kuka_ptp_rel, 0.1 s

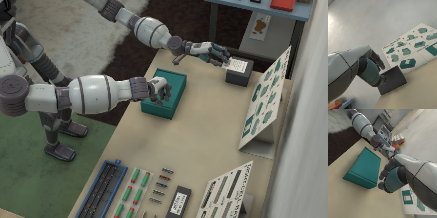R joints 104 47 -96 83 120 -44 -66, 812 -167 981, 21 9 -97, 13 98 12, 8, tips 22 44 153, 30 72 154, 6 72 154. L joints 52 22 -31 70 -80 -20 111, 985 219 900, 87 -1 -49, -49 1 -87, 25, tips 22 -35 153, 29 -81 155, 6 -81 155. Torso joints 501. Base. Camera 1244 -1191 2352, -23 57 -79, 94 35 -3

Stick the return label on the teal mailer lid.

R: PTP_REL {A1 0.05, A2 0.06, A3 -0.03, A4 0.14, A5 -0.06, A6 0.05, A7 0.09}
R: GRIP(8.5)
L: PTP_REL {A1 0.18, A2 -0.08, A3 -0.06, A4 -0.32, A5 -0.43, A6 0.02, A7 0.47}
L: GRIP(25.8)
